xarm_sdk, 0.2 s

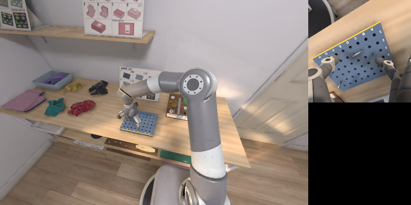R 421 430 91, 0 1 -100, 51 86 1, 95, tips 0 -67 176, 30 125 157, 0 52 178, -30 125 157. Base. Camera 18 174 758, 67 15 -72, 21 -98 0
arm.set_servo_cartesian([421.1, 429.6, 91.2, 179.3, -0.1, 149.6])
arm.set_gripper_position(533)
arm.move_thumb(0.0, -66.7, 176.0)
arm.move_index(30.3, 124.7, 157.0)
arm.move_middle(0.0, 52.1, 177.9)
arm.move_ring(-30.3, 124.7, 157.0)
base.move(0.0, 0.0, 0.0)

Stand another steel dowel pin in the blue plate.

arm.set_servo_cartesian([420.8, 426.6, 91.0, 179.3, -0.1, 164.1])
arm.set_gripper_position(421)
arm.move_thumb(0.0, -56.7, 176.0)
arm.move_index(30.3, 124.7, 157.2)
arm.move_middle(0.0, 40.1, 167.9)
arm.move_ring(-30.3, 125.2, 156.7)
